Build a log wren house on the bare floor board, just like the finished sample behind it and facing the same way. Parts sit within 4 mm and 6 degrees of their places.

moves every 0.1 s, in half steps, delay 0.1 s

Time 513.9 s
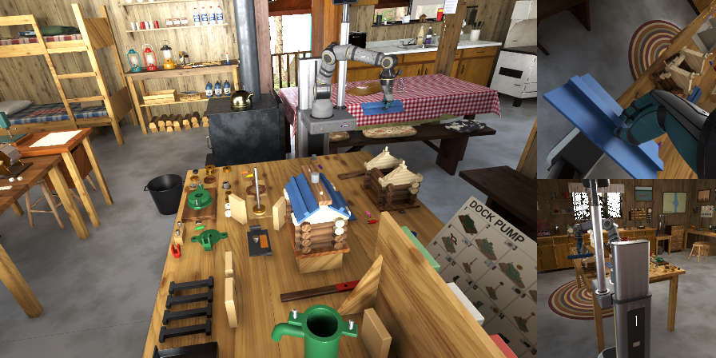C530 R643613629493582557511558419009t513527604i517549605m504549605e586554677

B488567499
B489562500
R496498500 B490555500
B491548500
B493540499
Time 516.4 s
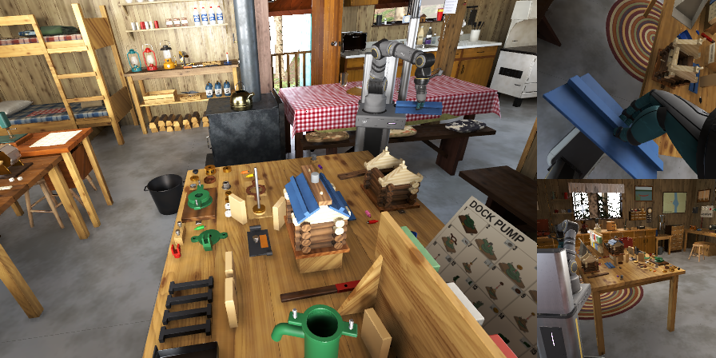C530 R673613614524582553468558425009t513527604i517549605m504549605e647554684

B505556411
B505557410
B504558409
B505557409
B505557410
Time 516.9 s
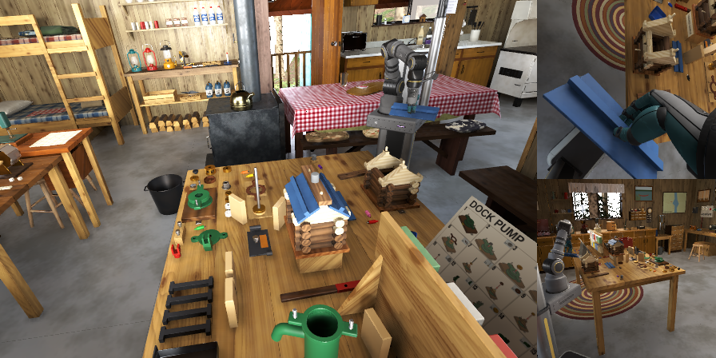C530 R660613601539582543446558439009t513527604i517549605m504549605e657554677

B505556412
B504555414
B504553416
B504551419
B503549422
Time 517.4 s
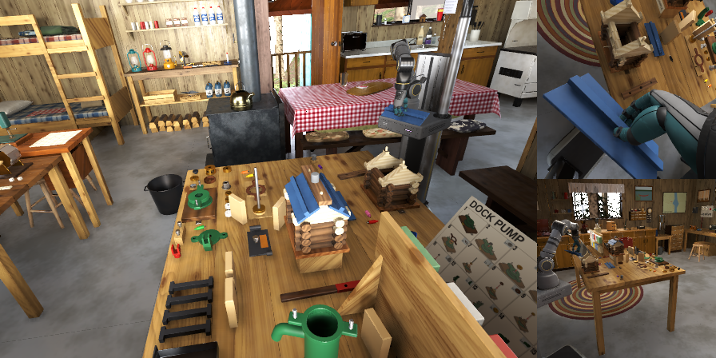C530 R645613594550582529430558458009t513527604i517549605m504549605e664554667

B503547426
B503544431
B503541436
B502537442
B501534447
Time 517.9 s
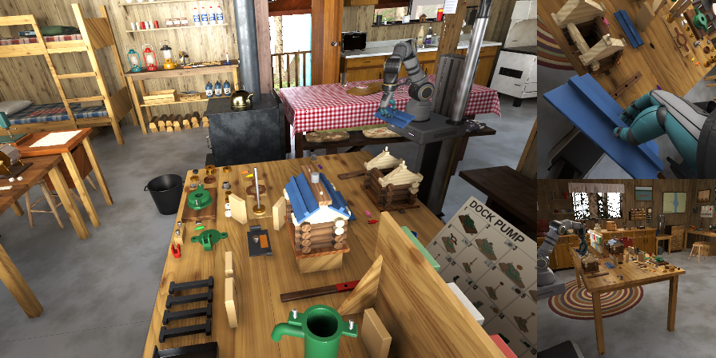C530 R629613591556582515421558479009t513527604i517549605m504549605e667554658

B501530453
B501525460
B501521467
B500517473
B500513480
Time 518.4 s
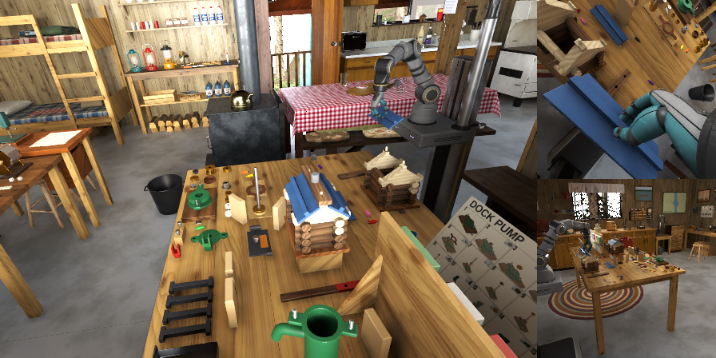C530 R621613592557582507419558490009t513527604i517549605m504549605e668554652

B500508488
hold
B502507499
B506518500
B511533499
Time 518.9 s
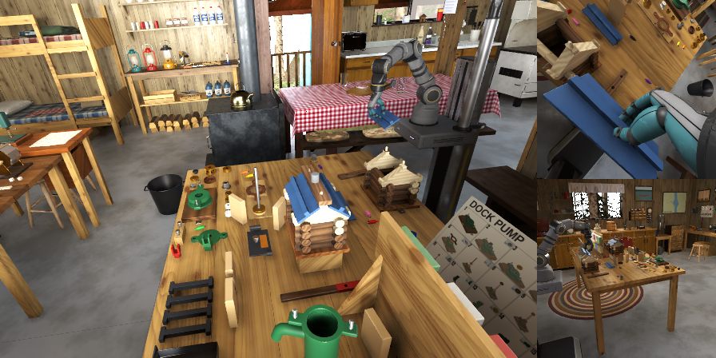C530 R620613591557582505419558491009t513527604i517549605m504549605e668554648

B515545499
B518554499
B520559500
B521561499
B520560499
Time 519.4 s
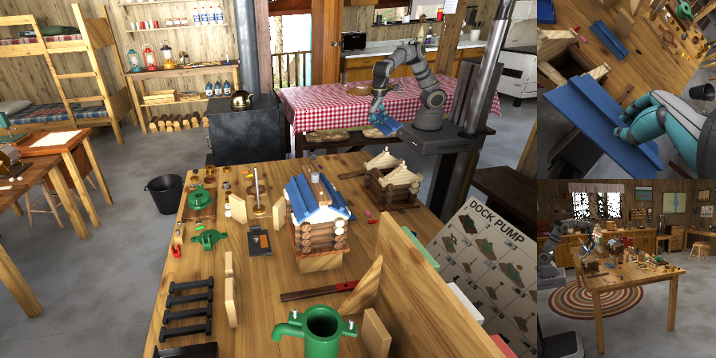C530 R613613561557582505419558492009t513527604i517549605m504549605e661554621

B519556499
B516548500
B512536499
B508523499
hold
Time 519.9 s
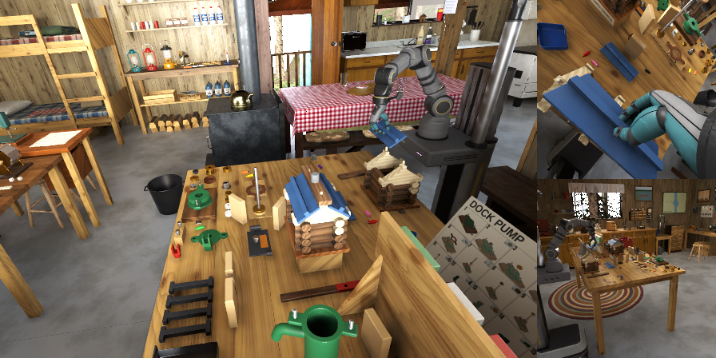C530 R607613540558582505419558492009t513527604i517549605m504549605e656553599

hold
hold
hold
hold
hold
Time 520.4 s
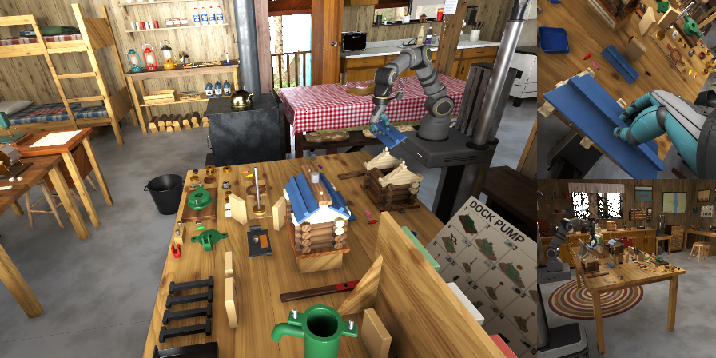C530 R607613539558582505419558492009t513527604i517549605m504549605e656554598

Rt502516494m500493497
hold
hold
B500501501
B499505507
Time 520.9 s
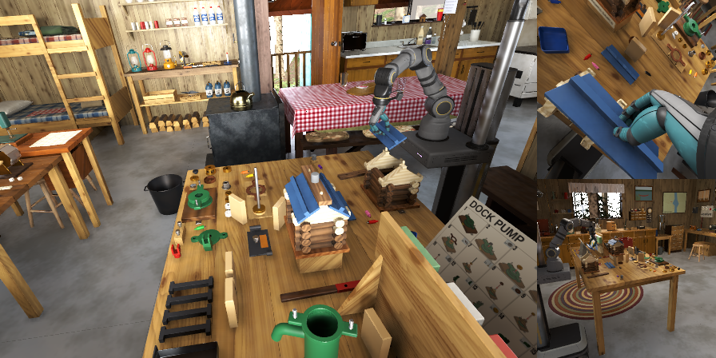C530 R607613539558582505419558492009t513527604i517549605m504549605e656554598

B497509514
B497510515
hold
hold
hold
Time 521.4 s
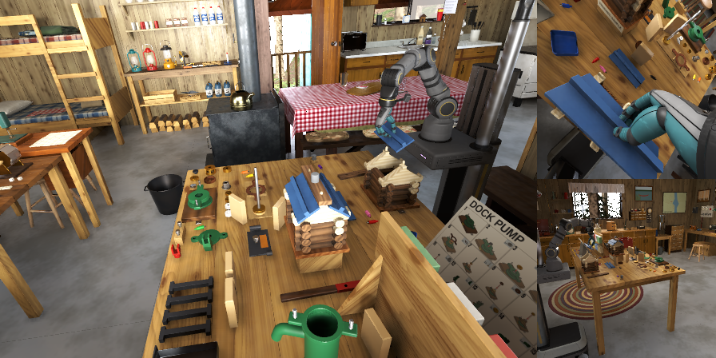C530 R611613532557582507419558489009t513527604i517549605m504549605e657554593

hold
hold
hold
hold
R489510494
R479524485498498501500
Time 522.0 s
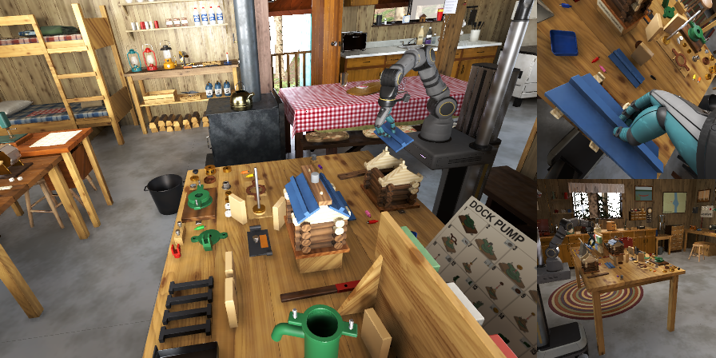C530 R610613533557582507419558489009t513527604i517549605m504549605e657554593

R467542473
R457552466498496501500
R453562461
R451568462498496501500
R460568467
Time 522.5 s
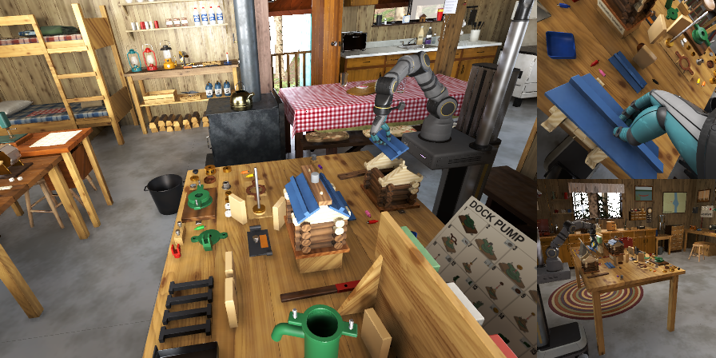C530 R604622527557582507419558487009t513527604i517549605m504549605e648562588

R469564474496498502500
R480554484
R491542493
R496528500
hold
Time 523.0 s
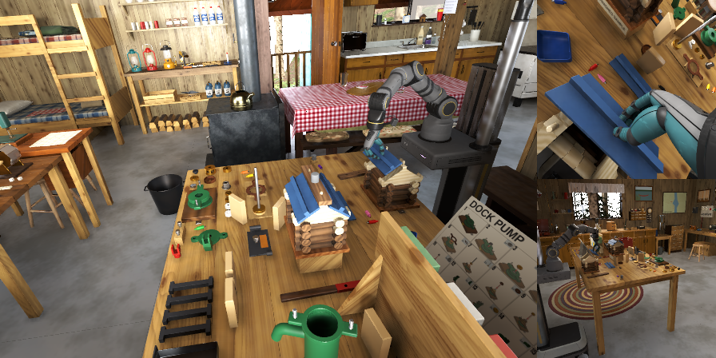C530 R598633522557582507419557486009t513527604i517549605m504549605e643567585

hold
hold
hold
R505508502
R510520504
R515528505
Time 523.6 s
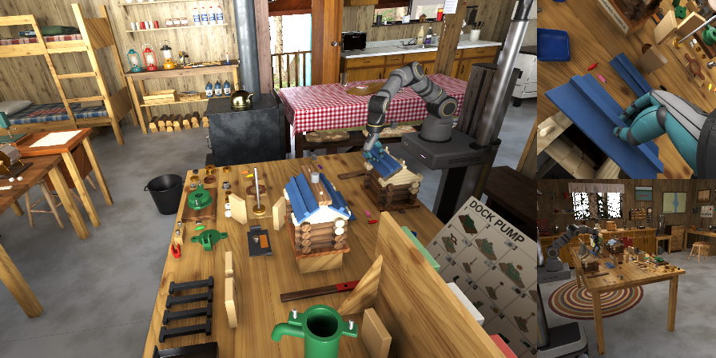C530 R599635523557582507419557486009t513527604i517549605m504549605e643567585

R516528506
R515524505
R512520503
R510516504
R508512503
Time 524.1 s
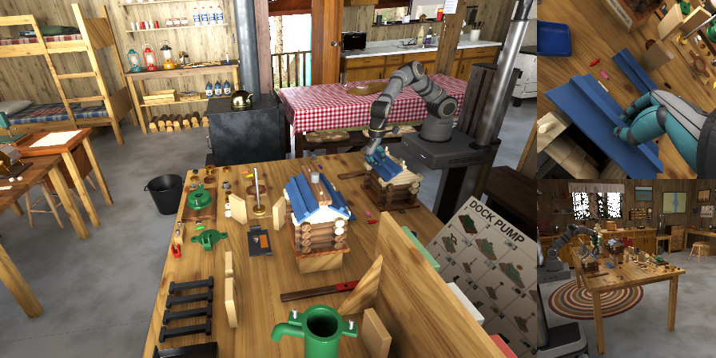C530 R602641523557582507419557486009t513527604i517549605m504549605e644567586

R503508503
R499506503t500516495
hold
R498502501
hold
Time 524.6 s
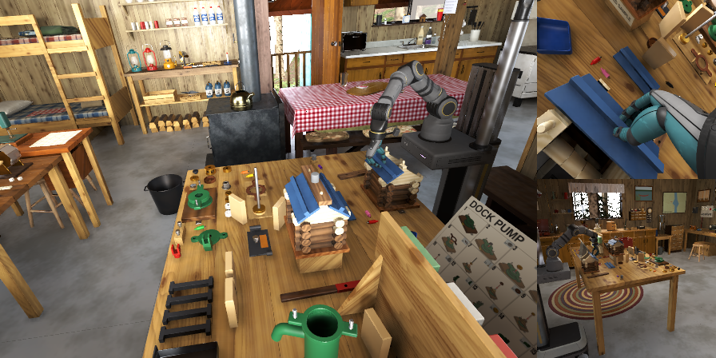C530 R602642523557582507419557486009t513527604i517548605m504548605e644567586

hold
R501500502501500502500t500513496i500492497m500496498
Rt500504499i500497499m500498499
Rt500499500i500501500m500501500
Rt500499500i500501500m500501500
Rt500498500i500502500m500502500
Rt500498500i500502500m500503500
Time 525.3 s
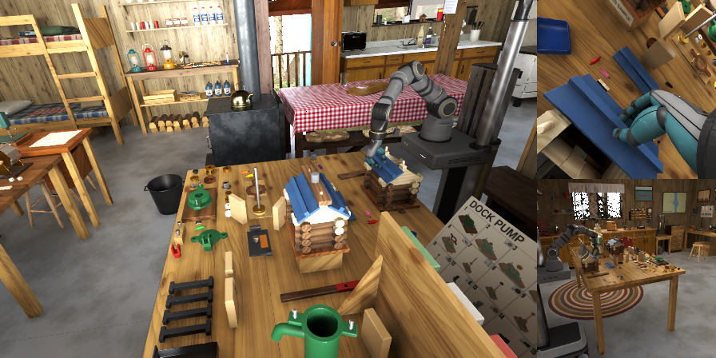C530 R602642523556583507419556486013t513525605i518550605m504550605e644567586

Rt500494500i500506500m500507500
Rt500488500i500511500m500512500
Rt500487500i500510500
Rt499488499i500507500
Rt499492499
hold
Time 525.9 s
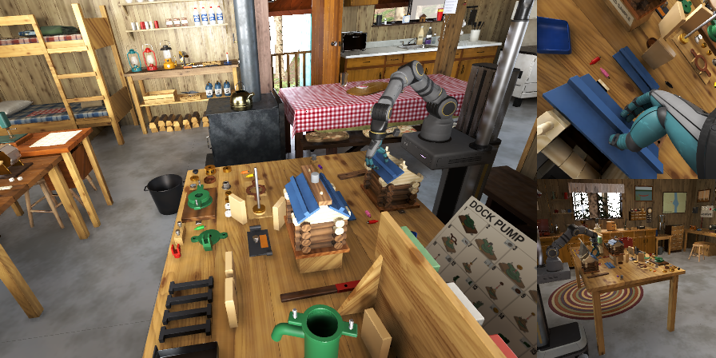C530 R602642523556583507419556486039t513511604i518562605m504562605e644567586

R498496501t500503500
R487484499t500506501
R472468496498500501500
R449466491499500507500
R428478485496502517500t500502500
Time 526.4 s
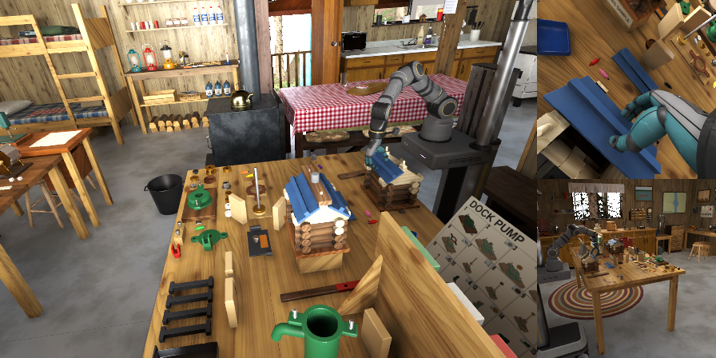C530 R600640523556583507418556486035t513515604i518562605m504563605e643568585

R409510475497504529500e481538471
R397542467496504541500e480544467
R391568463495504550500e479550461
R390582462495504554500
R395584462494504552500
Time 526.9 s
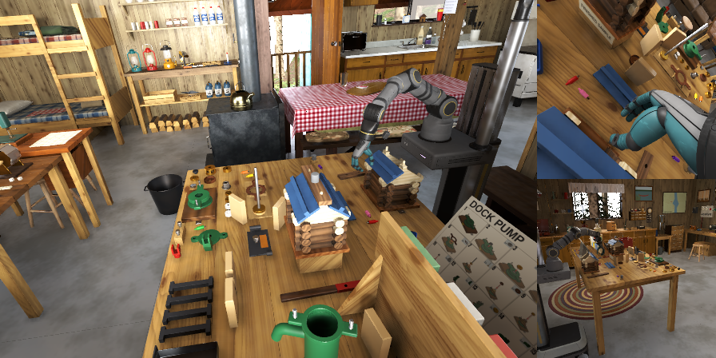C530 R581645517536593504408537487034t513516604i518562605m504563605e639576578

R405580464495504550500
R418570470494502544500
R430558473496502536500
R444544480495502530500
R459534485497502523500
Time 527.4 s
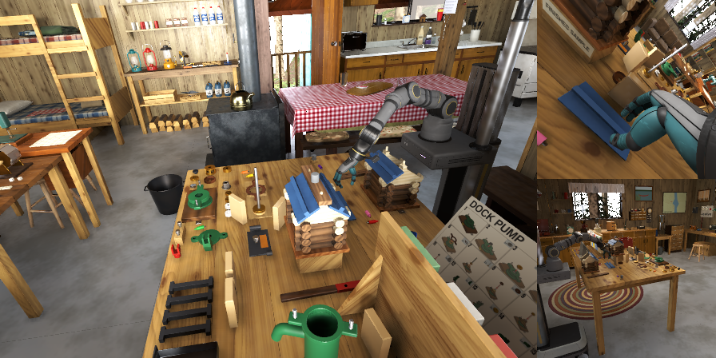C530 R563659511508600501401508489034t513516604i518562605m504563605e638588569

R475520491
hold
hold
R498500501
hold
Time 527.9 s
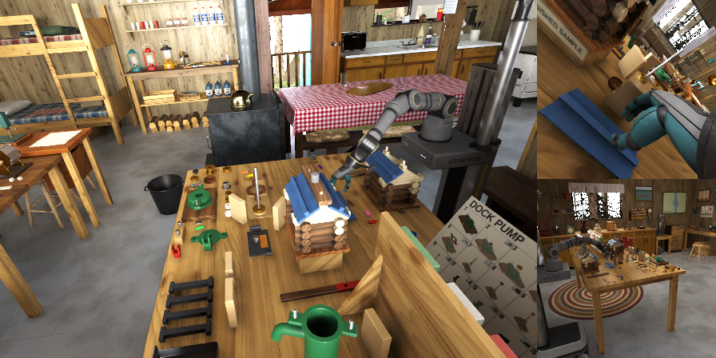C530 R558663509500600500401500489034t513516604i518562605m504563605e638591567

hold
R498520501
R497540499
R497564499500498500500
R498572501
R498568501
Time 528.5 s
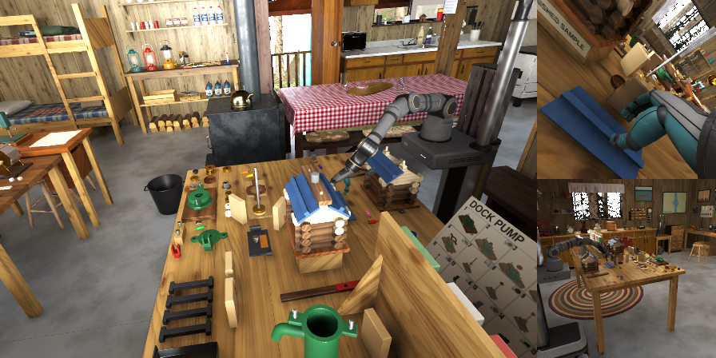C530 R558671509500600500401500489034t513516604i518562605m504563605e637597565

R498556501
R498536501
R499518503
hold
hold
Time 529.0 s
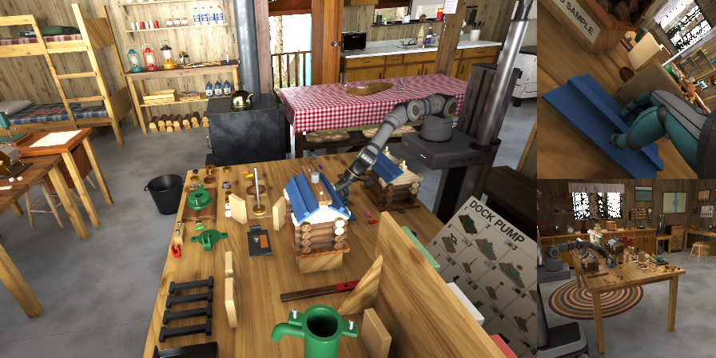C530 R558678509500600500401500488033t513516604i518562605m504562605e637602564

Ri500501500
hold
Rt500504500i500496500m500495500
hold
Rt500505500
Rt500505500i500495500m500495500
Rt500505500m500495500
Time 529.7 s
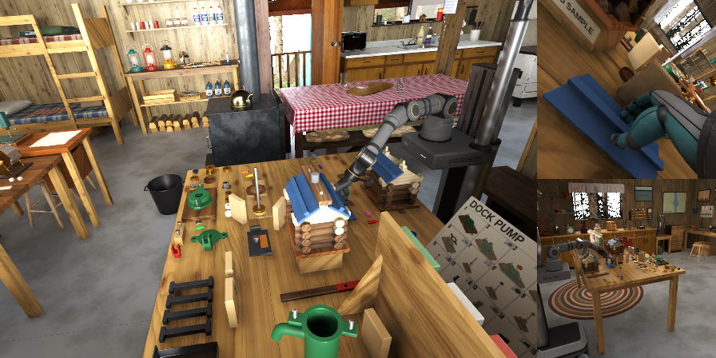C530 R558678509500600500401500488028t513517605i518559605m504558605e637602564

Rt500505500i500495500m500495500
Rt500506500i500495500m500495500
Rt500506500i500495500m500495500
Rt500507500i500495500m500495500
Rt500508499i500495500m500499500
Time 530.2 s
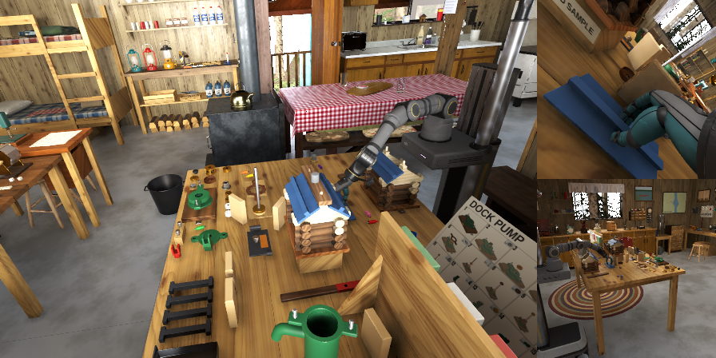C530 R558678509500600500401500488017t513521605i518551605m504550606e637602564

Rt500509499i500495500
Rt500509499i500500499
Ri500501500
Rt501507498i499494498m500497499
Rt501512496i499488497m500494498
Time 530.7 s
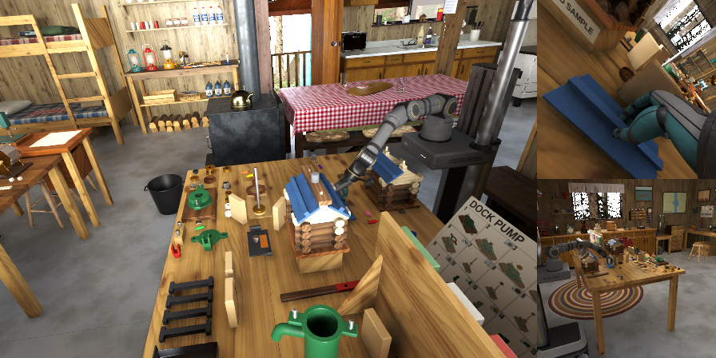C530 R558678509500600500401500488011t512526605i518550606m504551606e637602564

Rt502518493i499485494m500493497
R499492503
R501470502t502519494i499487495m500494498
R499438503t502518493
R499406503
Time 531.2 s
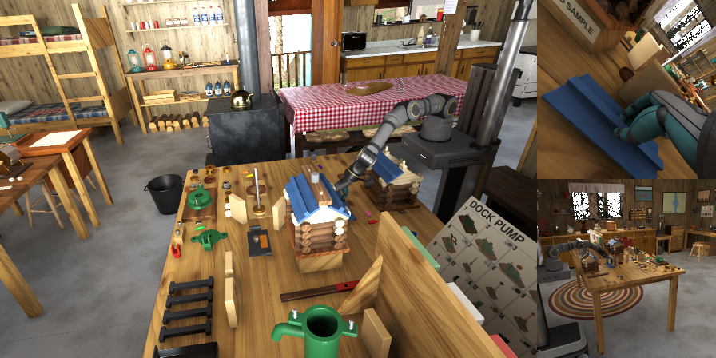C530 R558676509500600500401500488009t512527605i517548605m503549605e637599565

R499380503
R501358502
R501342502e511432526
R502330504
R507326506499500503500
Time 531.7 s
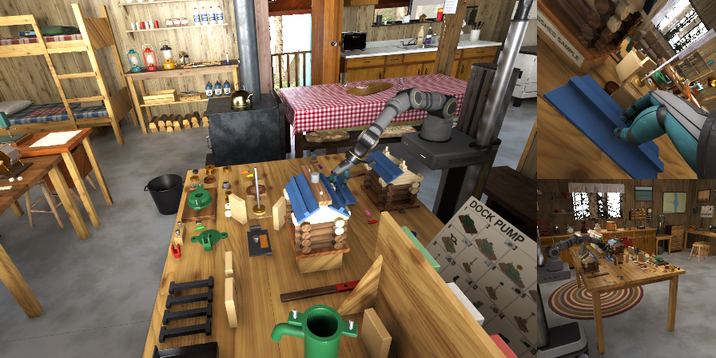C530 R557652509500600500401500488009t512527604i517548606m503549606e639586568

R516324508
R541344511499500509500
R572380517498500516500
R600418525499500522500
R630452530497500529500
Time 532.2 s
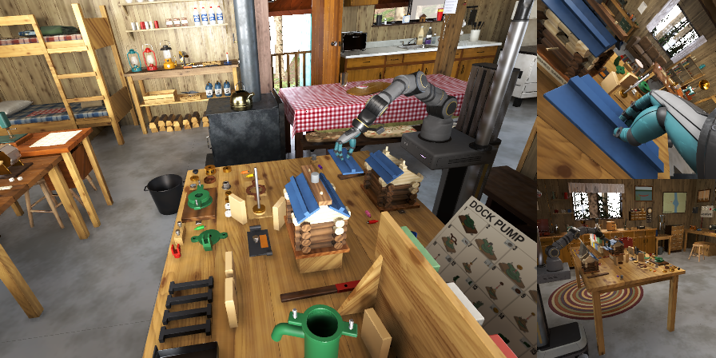C530 R564622510494600499401494488009t512527604i517548606m503549606e648566575

R654478531495500535500
R673494520495500539500
R682502510494500544500
R684504505494498544500
R682504506494498542500
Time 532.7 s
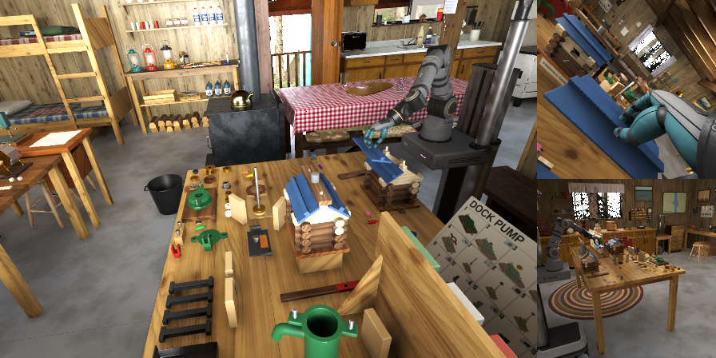C530 R594617513469595497406468489009t512527604i517548606m503549606e674548582

R678508516493498540500t501518494m501494497
R672514527494500537500
R644534548495500530500
R608554565498500520500
R566570568
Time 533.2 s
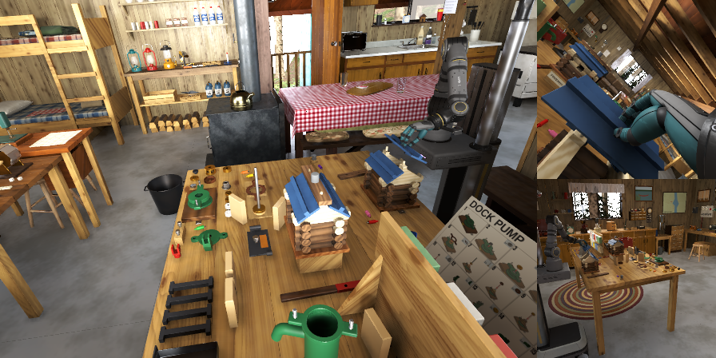C530 R626620518446584493417445490009t512527604i517548606m504548605e687544586

R535578561
R515572541
R506562524
R502540510
hold
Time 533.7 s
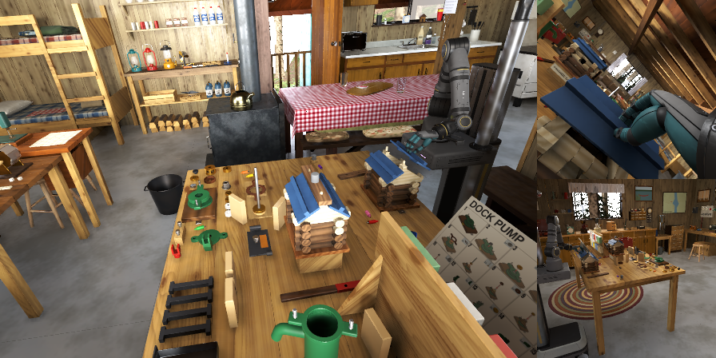C530 R633633527443582493419443490009t512527604i517548606m504548605e683546581

hold
hold
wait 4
R496500502
hold
hold
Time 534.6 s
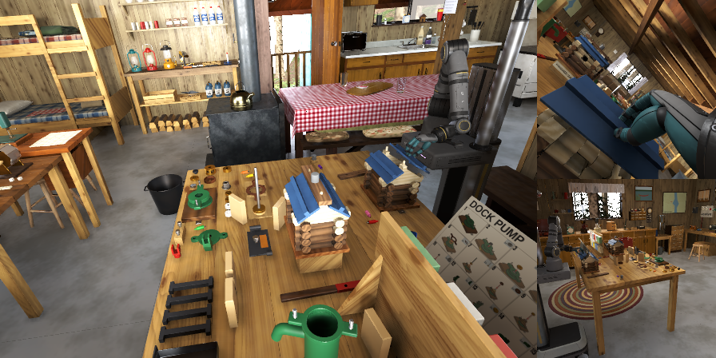C530 R633635527443582493419443490009t512527604i517548606m504548605e682546580

hold
hold
R492506501498500501500e484506492
R487514499496500502500e474510485
R482520499494500502500e469514478
R480522500494500502500e473516477
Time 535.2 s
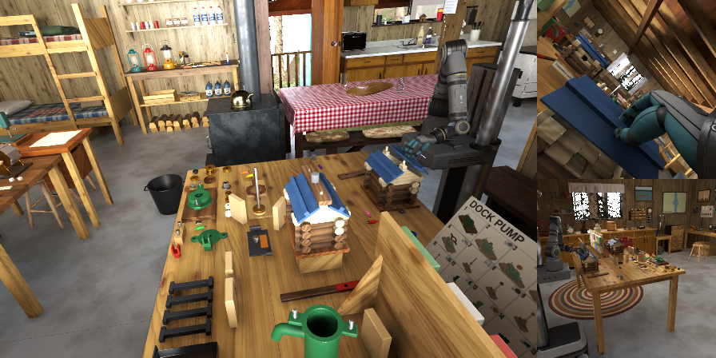C530 R631638527443581491419442491009t512527604i517547606m504548605e679548578

R482520499
R485518500
R487516499498500501500
R489512500
R494510502
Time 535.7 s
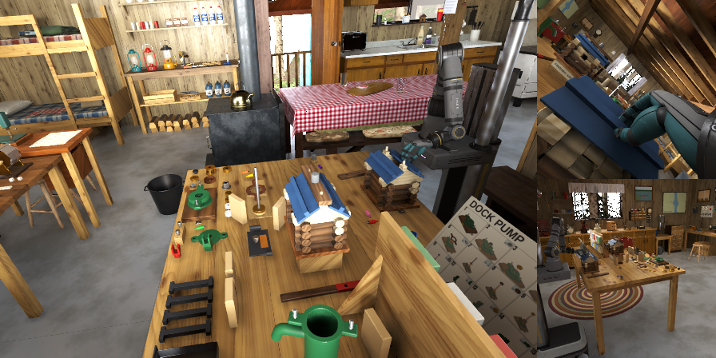C530 R628641527442581490420441492009t512527604i517547606m504548605e675550574

R499506503
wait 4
Rt501509498i500493498m500497499
Rt500499500i500499500m500499500
Ri500501500m500501500
R498502501t500498500i500502500m500502500
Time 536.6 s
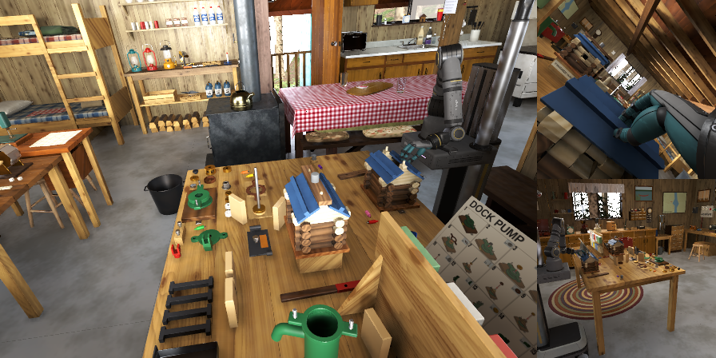C530 R629641527442581490420441492012t512525605i517549606m504549606e675550574

Rt500498500i500502500m500503500
Rt500497500i500503500m500503500
Rt500491500i500511499m500509500
Rt501484499i500518498m500513499
Rt501477499i500519499m500518500
Rt502477498m500514500
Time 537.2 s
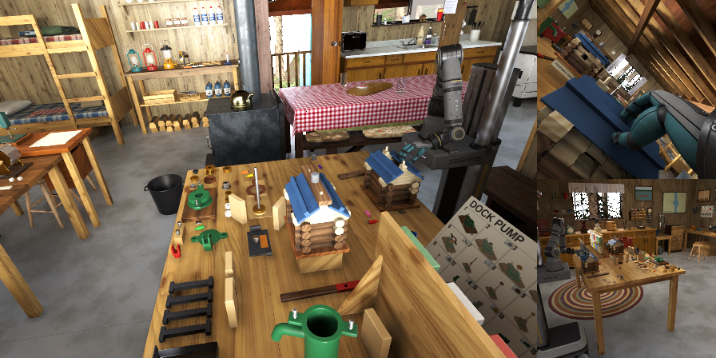C530 R629642527442581490420441492046t513509604i517568605m504566605e675550574

Rt501481498
Rt502489499
Rt500504501e490502502
Rt499510502e473506507
Rt499511502e453512513
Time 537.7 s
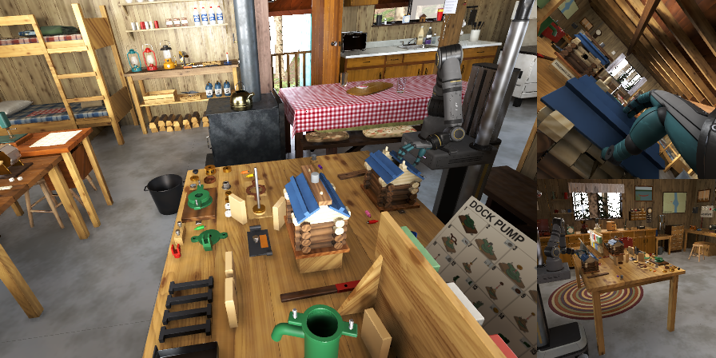C530 R629642527442581490420441492057t513502604i517572605m504571605e673551574

Rm500501500e441518519
Rt500502501i500499501e429524521
Rt500509500i500494500m500497499e421532524
Rt500515499i500490500m500494499e414540528
Rt500518498i500489499m500494499e408550530
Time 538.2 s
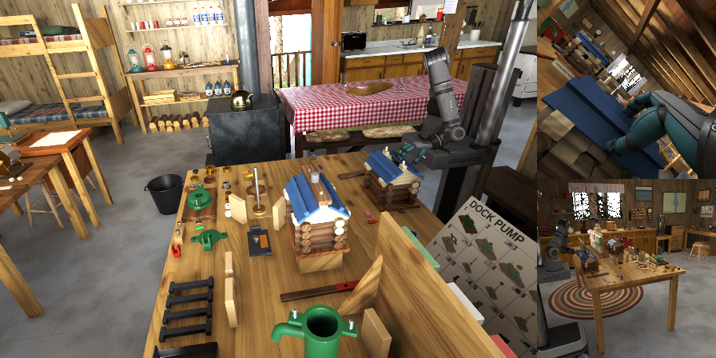C530 R629642527442581491419441492041t513513605i517565605m504568604e660555578

Rt499497499i501505500m500502500e406562533
Rt499490500m500505501e404572536
Rt499487501e407584537
R503492503t500491500e429570532
R513476505e471528523
